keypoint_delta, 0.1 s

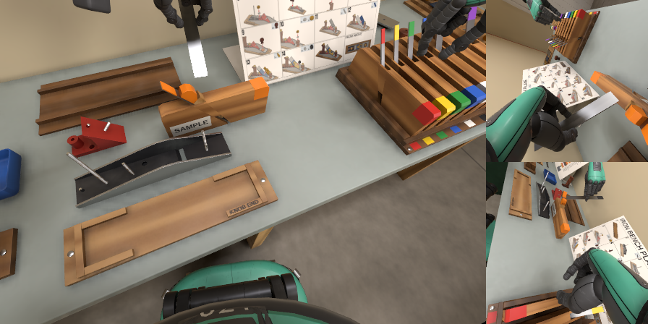R 344 225 354, 1 100 1, -98 0 21, 11, tips 15 28 124, 15 65 126, 6 43 74, -10 40 66, -22 39 59. L -86 211 396, -10 89 45, -97 2 -24, 10, tips 15 -29 124, 15 -63 126, 7 -44 67, -10 -42 59, -21 -41 54. Base. Camera 1195, 3 88 48, 100 -3 0

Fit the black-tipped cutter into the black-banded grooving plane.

R500500500504499499495499501t500500500i500500500m500500500r500500500l500500500 L519506480507480537488480530t500494499i501508498m500500500r500501501l500500500 B500500500
